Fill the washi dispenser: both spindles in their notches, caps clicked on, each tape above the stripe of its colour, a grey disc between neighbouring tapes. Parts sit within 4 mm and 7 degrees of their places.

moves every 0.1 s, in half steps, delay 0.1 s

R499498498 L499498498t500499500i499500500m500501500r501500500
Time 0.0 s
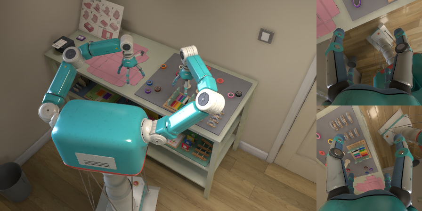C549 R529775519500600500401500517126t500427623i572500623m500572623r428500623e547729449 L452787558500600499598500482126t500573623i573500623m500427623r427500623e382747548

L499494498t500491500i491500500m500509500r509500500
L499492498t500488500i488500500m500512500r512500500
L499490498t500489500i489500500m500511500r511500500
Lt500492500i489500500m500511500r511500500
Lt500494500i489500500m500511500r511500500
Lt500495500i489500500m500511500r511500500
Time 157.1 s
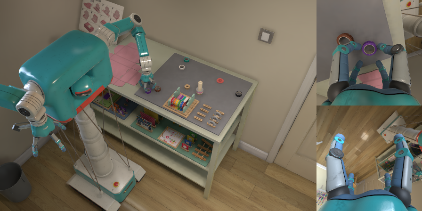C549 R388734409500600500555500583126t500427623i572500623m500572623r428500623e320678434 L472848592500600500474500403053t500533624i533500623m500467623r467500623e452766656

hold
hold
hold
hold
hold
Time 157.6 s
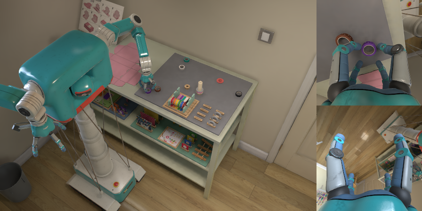C549 R388734409500600500555500583126t500427623i572500623m500572623r428500623e320678434 L471849591500600500474500403053t500533624i533500623m500467623r467500623e452767655

L498508501
L501516502t500499500i499500500r501500500
L500526500500498500500t500494498i493500498m500506498r507500498
L500530500t500496500i496500500m500503500r504500500
L500524500t500495500i495500500m500504500r505500500
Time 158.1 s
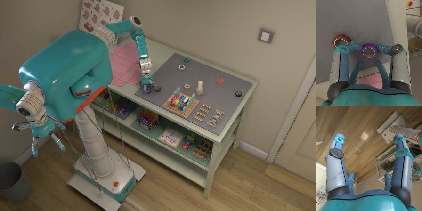C549 R388734409500600500555500583126t500427623i572500623m500572623r428500623e320678434 L471853592500600500475500403047t500530623i530500623m500469622r470500623e451770655

L500514500t500496501i497500501m500503501r504500501
L500506500t500496500i496500500m500504500r504500500
Lm500504500
Lt500491497i488500496m500511497r512500496
Lt500485494i479500491m500520492r521500491
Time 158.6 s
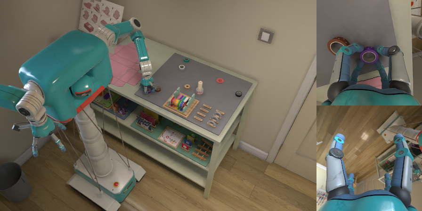C549 R388734409500600500555500583126t500427623i572500623m500572623r428500623e320678434 L471856591500600500475500403038t500525623i526500623m500474623r474500623e450773654

Lt500485493i479500490m500520491r521500490
L499488502t500489495i483500492m500516493r517500492
L501474502502500499500t500492497i487500495m500512496r513500495
L503452503502500501500t500493497i489500496m500510496r511500496
L507430504504500505500t500494497i490500496m500509496r510500496
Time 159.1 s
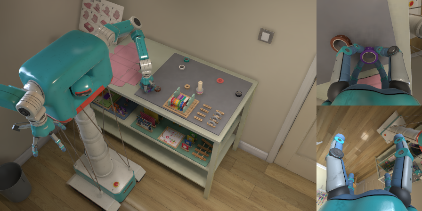C549 R388734409500600500555500583126t500427623i572500623m500572623r428500623e320678434 L471854592500600501475501403035t500524623i524500623m500475622r476500623e451771655

L513412509507500509500t500494498m500508497
L518402514508498512500m500509497
L521398517508498514500t500490496i485500494m500513495r515500494e529410498
L526398518510500514500i484500494m500514495r516500494
L533402520508502514500i485500494r515500494
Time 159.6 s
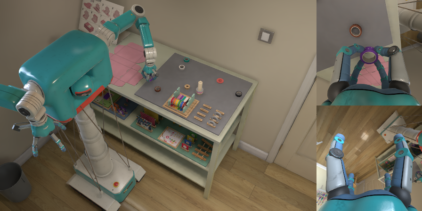C549 R388734409500600500555500583126t500427623i572500623m500572623r428500623e320678434 L476828595490599507476504403035t500524623i524500623m500475622r476500623e459751656

L538406523506504513500i486500494m500513495r514500494e506420492
L541424534503510510500e480478512
L543442548499516504500e463520525
L538474568493520498500t500492497i487500495m500512495r513500495
L532504585491524490500
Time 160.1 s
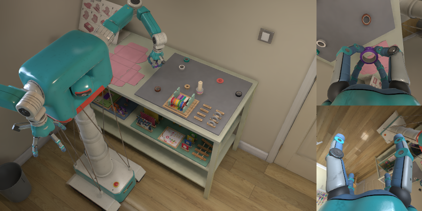C549 R388734409500600500555500583126t500427623i572500623m500572623r428500623e320678434 L485809603483598511468505405035t500524622i524500623m500475622r476500623e457739657

L520528592490526486500
L509542591490524486500
L502548589490522488500
L498548582492518488500
L496538561495514491500e442530508
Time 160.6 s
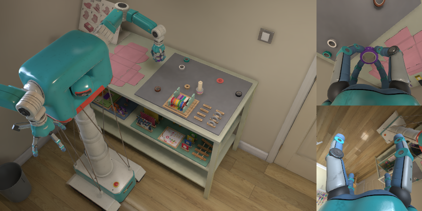C549 R388734409500600500555500583126t500427623i572500623m500572623r428500623e320678434 L490818629496600503448500415035t500524623i524500623m500475622r476500623e434752665

L497524540496510493500e459534501
L499512519e479528498
hold
hold
hold
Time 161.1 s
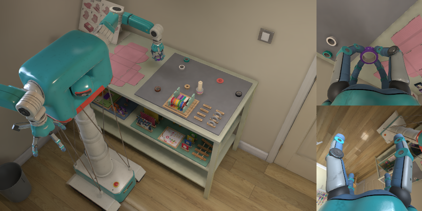C549 R388734409500600500555500583126t500427623i572500623m500572623r428500623e320679434 L490824636500600500443500418035t500524623i524500623m500475622r476500623e425759666

hold
L500498500
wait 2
B502500500
B509500500
B520500500
B531500500
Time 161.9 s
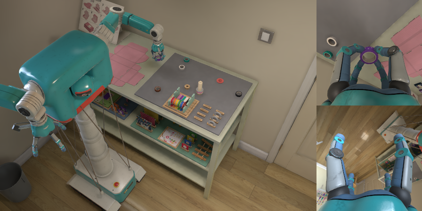C549 R388734408500600499555500583126t500427623i572500623m500572623r428500623e321679433 L491823636501600500443500418035t500524623i524500623m500475622r476500623e426759665

B541500500
B550500500
B557500500
B563500500
B565500500
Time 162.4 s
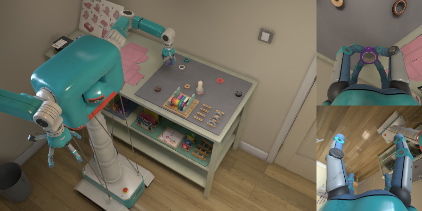C549 R408734395500600499555500583126t500427623i572500623m500572623r428500623e341679420 L510823623500600500443500418035t500524623i524500623m500475622r476500623e446759652

B566500500
B566500500
B562500500
B557500500
B549500500
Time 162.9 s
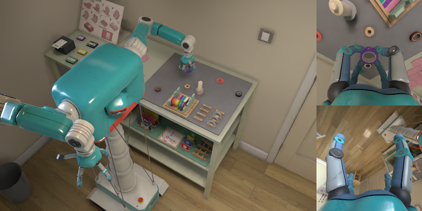C549 R438734375500600500555500583126t500427623i572500623m500572623r428500623e370679400 L540824603500600500443500418035t500524623i524500623m500475622r476500623e475759633

B540500500
B530500500
B519500500
hold
hold
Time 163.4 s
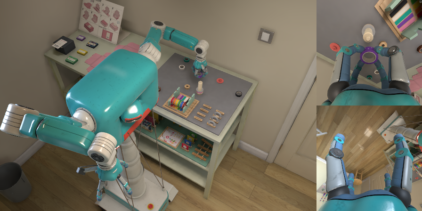C549 R454734364500600500555500583126t500427623i572500623m500572623r428500623e386679390 L556824592500600501443500418035t500524623i524500623m500475622r476500623e491759622

hold
hold
hold
L501502498
L501508498
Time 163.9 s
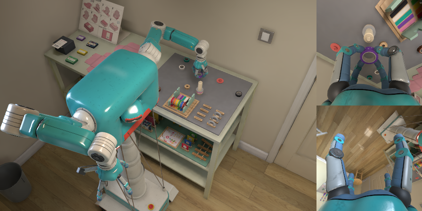C549 R454734365500600500555500583126t500427623i572500623m500572623r428500623e386679389 L556824592500600500443500418035t500524623i524500623m500475622r476500623e491759622

L502510499
L504508499
hold
hold
L500498500
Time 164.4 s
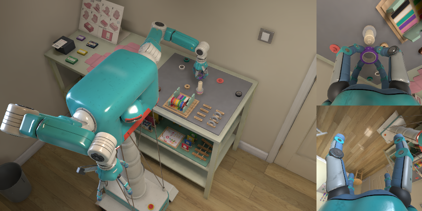C549 R454734365500600500555500583126t500427623i572500623m500572623r428500623e386679389 L556826592500600500443500418035t500524623i524500623m500475622r476500623e492760622

hold
hold
hold
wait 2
L500500494501500502500
L502502485
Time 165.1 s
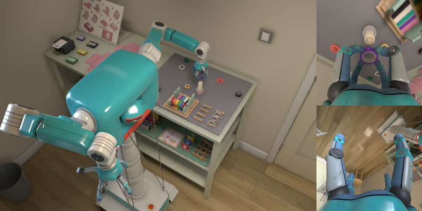C549 R454734365500600500555500583126t500427623i572500623m500572623r428500623e386679389 L556826592500600500443500418035t500524623i524500623m500475622r476500623e492760622

L504506476
L504510470
L504512476
L502516485
L500518494
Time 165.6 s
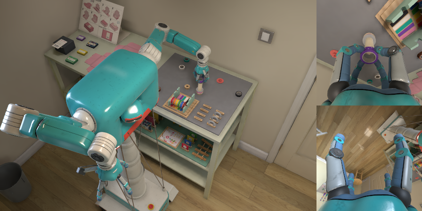C549 R454734365500600500555500583126t500427623i572500623m500572623r428500623e386679389 L557829585499600501443500418035t500524623i524500623m500475622r476500623e496761621

L499518498
L498524501
L498532501
L500542500
L500548500
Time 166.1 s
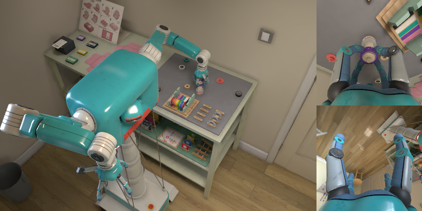C549 R454734365500600500555500583126t500427623i572500623m500572623r428500623e386679389 L557835585499600501443500418035t500524623i524500623m500475622r476500623e497764620

L500546500
L500538500t500494497i490501496m500509496r510501496
L500524500t500498499i496500499m500503499r504500499
L501512502t500501500i501500500m500499500r499500500
L501504502t500502500i502500500m500498500r498500500
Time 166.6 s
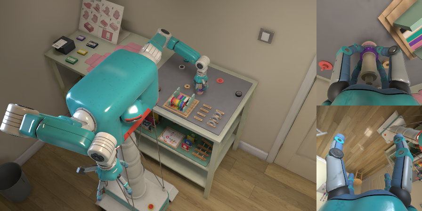C549 R454734365500600500555500583126t500427623i572500623m500572623r428500623e386679389 L557847585499600501443500418037t500525622i525500623m500474622r475500623e498770618

L500500500t500503500i503500500m500497500r497500500
Lt500504500i504500500m500496500r496500500
Lm500497500
Lt500503500i503500500r497500500
hold
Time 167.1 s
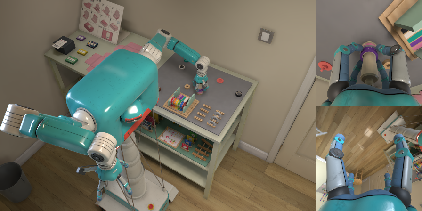C549 R454734365500600500555500583126t500427623i572500623m500572623r428500623e386679389 L558847585499600501443500418046t500529623i529500623m500470622r471500623e498770617

L498488501
L498472501i501500500m500499500r499500500
L500446500e493476510
L499418498m500499500e493466512
L501414487497506497500m500499500
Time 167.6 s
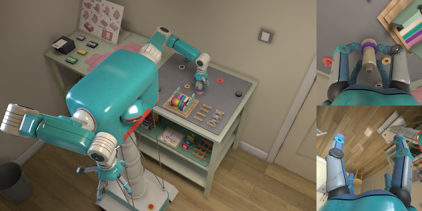C549 R454734365500600500555500583126t500427623i572500623m500572623r428500623e386679389 L557839585500600500443500418048t500531623i531500623m500469622r469500623e497767619

L500434469494514493500
L503464451493522491500t500496500i495500500m500503500r505500500
L509492437492528488500
L518512431491532484500
L524522431491534482500t500497500i497500500m500503500r503500500
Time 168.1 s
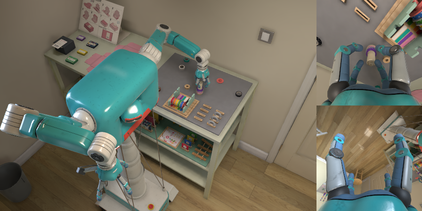C549 R454734365500600500555500583126t500427623i572500623m500572623r428500623e386679389 L559829573508600494429501430043t500527623i527500623m500471622r473500623e498763620

L529528434493534481500m500503500r502500500
L534532435495534481500m500503500
L536532434495534481500t500495498i491500497m500508498r509500497
L538532429497534480500t500500501i499500500m500501500r501500500e535546469
L537526423498532480500t500495498i492500497m500507498r508500497e536550465
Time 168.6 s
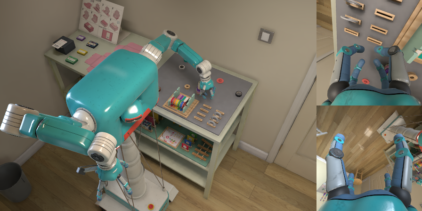C549 R454734365500600500555500583126t500427623i572500623m500572623r428500623e386679389 L568837555521596484411512455033t500523622i522500622m500477622r478500622e507771615

L533518418500530479500t500502501i504500501m500498501r496500501e539548460
L525512427501526483500
L515504444503520487500i505500502m500497502r495500502
L507500465500512492500m500498501
L502498485499504496500
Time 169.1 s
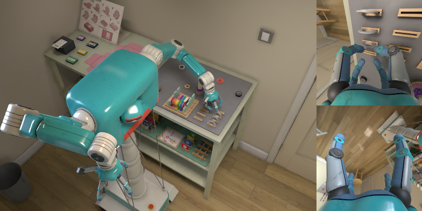C549 R454734364500600500555500583126t500427623i572500623m500572623r428500623e386679389 L576841536531593479406527477035t500524623i524500623m500476623r476500623e516782606

hold
hold
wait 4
L500500500i498500500m500501500r502500500
L502504499t500496499i493500498m500507498r507500498
L504510499t500497500i497500500m500503500r503500500
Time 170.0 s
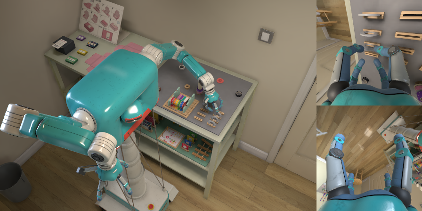C549 R454734365500600500555500583126t500427623i572500623m500572623r428500623e386679389 L576842535532592478406527478035t500524623i524500623m500476623r476500623e517783605

L506514498t500492500i496500500m500504500r504500500
L505514496t500497501i497500501m500503501r503500501
L505514496t500496500i496500500m500507500r504500500
L505514496t500496500i495500500m500504500r505500500
L505512496t500495500i495500500m500505500r505500500
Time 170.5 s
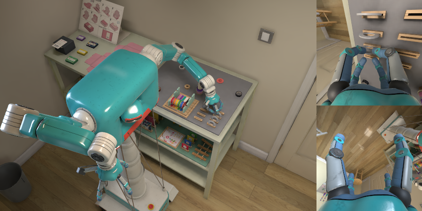C549 R454734365500600500555500583126t500427623i572500623m500572623r428500623e386679389 L577846534532592478406527478023t500518623i519500623m500481623r481500623e518785603

L503508497t500496500i495500500m500505500r505500500
L502506499t500496500i495500500r505500500
Lt500495500i495500500m500505500r505500500
Li495500500m500505500r505500500
Lt500495500i495500500m500505500r505500500
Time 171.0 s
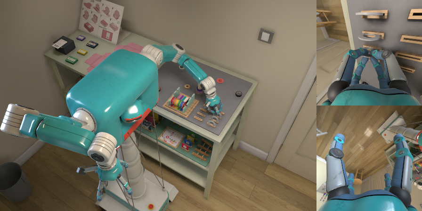C549 R454734365500600500555500583126t500427623i572500623m500572623r428500623e386679389 L578848534532592478406527478008t500511623i511500623m500489623r489500623e518786602

Lt500500499i494500500m500506500
L498496501t500497498i495500497m500505497r505500497
L498490501t500493496i490500493m500511493r511500493
L501482502t500489494i484500489m500516489r516500490
L501470502t500489494r516500490
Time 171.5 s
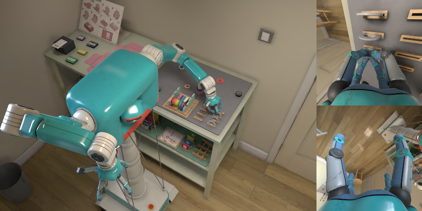C549 R454734365500600500555500583126t500427623i572500623m500572623r428500623e386679389 L578847534532592478406527478003t500509623i509500623m500492623r492500623e518786602

L501460504496498499500r515500491
L504454513487490499500e485484519
L506456521480484502500
L506462528474480503500
L505466532470478504500
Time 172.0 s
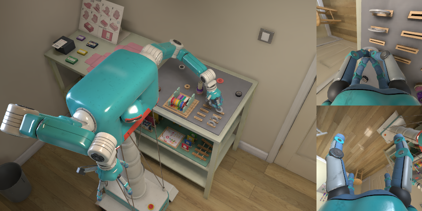C549 R454734365500600500555500583126t500427623i572500623m500572623r428500623e386679389 L579838536534590473408525469002t500508622i508500622m500492623r492500622e516781606

L504468536470476504500
L502470537471476506500
L500472537471476506500
L496476538471476506500
L494478539471476506500
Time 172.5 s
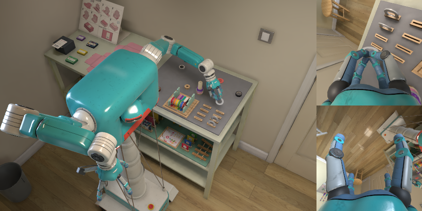C549 R454734365500600500555500583126t500427623i572500623m500572623r428500623e386679389 L580829546538581455418507443002t500508622i508500622m500492623r492500622e504778612

L492480540471476506500
L490482540472474504500
L488484539472474504500e437518499
L484486540472474504500
L482488540472474504500
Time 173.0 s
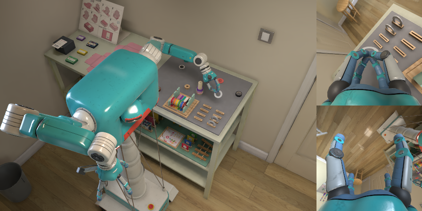C549 R454734365500600500555500583126t500427623i572500623m500572623r428500623e386678389 L578824557546569445434485426002t500508622i508500622m500492623r492500622e489780614

L482490540472474504500
L482492540471474502500
L480492539471474500500
L478494539471474500500
L475496538471476500500
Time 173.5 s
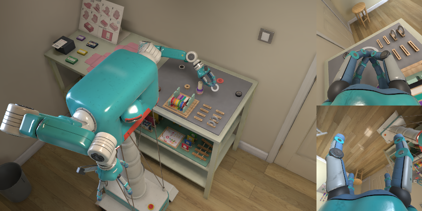C549 R454734365500600500555500583126t500427623i572500623m500572623r428500623e386678389 L573822567559555441454463419002t500508622i508500622m500492623r492500622e472785611

L473498539470476498500
L471498537470476496500
L469498538470476496500
L468500536470478496500
L472502533471482494500
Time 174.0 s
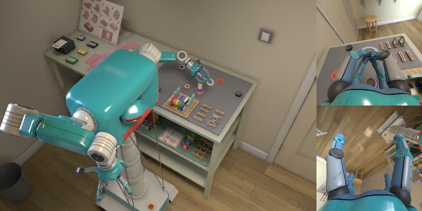C549 R454734365500600500555500583126t500427623i572500623m500572623r428500623e386678389 L565821578574537444471442424002t500508622i508500622m500492623r492500622e456792601

L479502522478486496500
L485500514487492497500
L492498508493496498500
hold
hold
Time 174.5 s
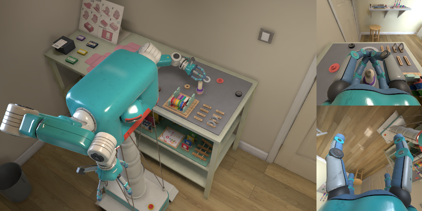C549 R454734365500600500555500583126t500427623i572500623m500572623r428500623e386678389 L561821583580525446475432431002t500508622i508500622m500492623r492500622e450797593

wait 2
Li485501491r514501492
Li485501491r514501492
Li485501491r514501492
Li485501491r514501492
Li485501491r514501492
Li485501491r514501492
Li485501491r514501492
L502498499i485501491r514501492
Li485501491r514501492
Li485502491r514502492
Li485502491r514502492
Li485502491r514502492
Li485502491r514502492
L496504501i485502491r514502492
L489512505501500502500i485502491r514502492
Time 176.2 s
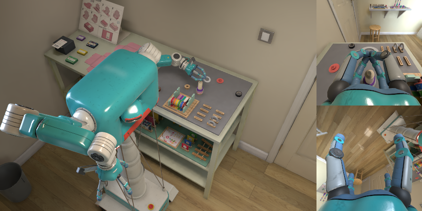C549 R454734365500600500555500583126t500427623i572500623m500572623r428500623e386678389 L561821582580526446475432431002t500508622i508500622m500492623r492500623e450797593

L480522512i485502491r514502492
L472530518i485502491r514502492
L472532518i485502491r514502492
L479528514i485502491r514502492
L486524510i485502491r514502492
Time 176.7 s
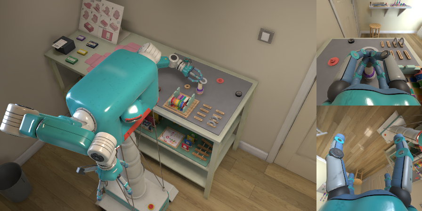C549 R454734365500600500555500583126t500427623i572500623m500572623r428500623e386678389 L556828586580526446476432431002t500508622i508500622m500492623r492500623e448798590

L490518507i485502491r514502492
L493514506i485502491r514502491
L495514504i485502491r514502492
L498512501i485502491r513502492
L500508500i485502491r514502492
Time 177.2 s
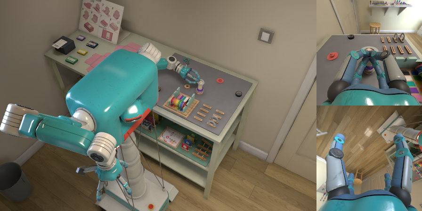C549 R454734365500600500555500583126t500427623i572500623m500572623r428500623e386678389 L553833588580526446476432431002t500508622i508500622m500492622r492500622e447799588

L498506501t500495497i492501496m500508496r507501496
L498506501t500500499i499500500m500501500r501500500
L499506502t500502500i501500500m500499500r499500500
L495508505t500503500i502500500m500498500r498500500
L493516504i502500499m500498499r498500499
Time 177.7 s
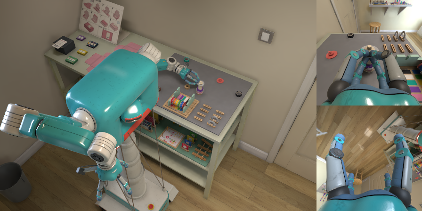C549 R454734365500600500555500583126t500427623i572500623m500572623r428500623e386678389 L553835588580526446476432431005t500509622i509500623m500491623r491500623e448800587

L494528502
L499536502
L501536502
L500526500r499500500
Lt500501500i501500500m500499500
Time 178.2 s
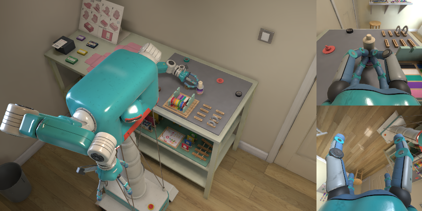C549 R454734365500600500555500583126t500427623i572500623m500572623r428500623e386678389 L552842589580526446476432431009t500512622i512500622m500489622r489500622e450803585

Li501500501m500498501r499500501
Lr498500501
Lr498500501
Lm500497501
L500498500
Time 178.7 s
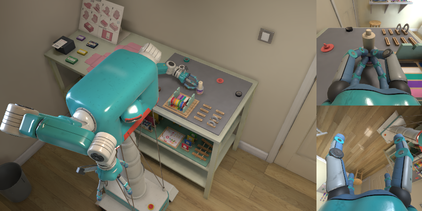C549 R454734365500600500555500583126t500427623i572500623m500572623r428500623e386678389 L552844589580526446476432431011t500512622i513500623m500488623r488500623e451803585

hold
hold
Lm500501500
Lm500501500
hold
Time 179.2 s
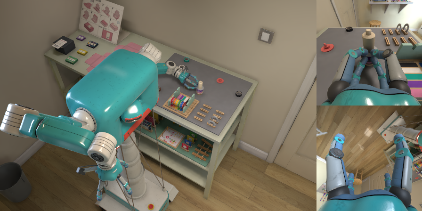C549 R454734365500600500555500583126t500427623i572500623m500572623r428500623e386678389 L552844589580526446476432431013t500512622i513500623m500486623r487500623e451803585

L497498503
L491498507
L485498521503500503500
L482496538506502507500t500503501i503500500m500497500r497500500
L486492562512504513500t500512501i512500500m500489500r489500500
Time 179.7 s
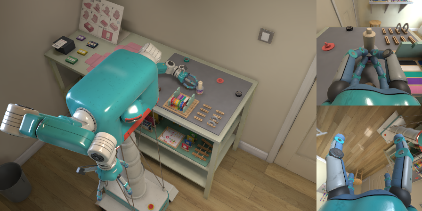C549 R454734365500600500555500583126t500427623i572500623m500572623r428500623e386678389 L550844591580527446476432430012t500512622i513500623m500487623r487500623e450803585

L496490582520506519500t500520501i520500500m500480500r481500500
L503490593525508522500t500517500r483500500
L506494596527508524500r488500500
L506496590528508525500
L505498586528508525500
